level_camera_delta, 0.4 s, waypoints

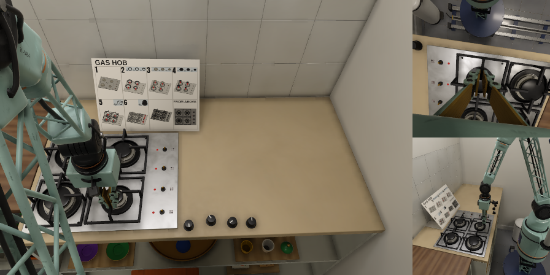R -285 921 446, 0 100 0, -100 0 -5, 7. Camera 1005, 2 79 61, 100 -3 0

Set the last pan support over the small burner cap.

R500502500510500500493
